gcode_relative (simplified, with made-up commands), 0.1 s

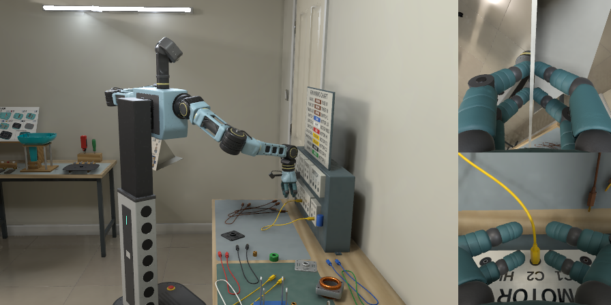R 419 -518 114, 5 -4 -100, 58 81 0, 21, tips 19 -19 109, 19 18 109, -19 18 109, -19 -18 109. L 247 519 360, -25 0 -97, 97 0 -25, 0, tips 18 4 129, 19 -8 129, -19 -9 130, -19 3 129. Base. Camera -911 -1789 713, 60 78 -21, 79 -61 1

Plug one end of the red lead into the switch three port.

T1 G91 G1 X-16.8 Y10.0 Z2.5 A0.1 B0.0 C0.6 S31.3
M100 (base) -0.3 0.2 0.0
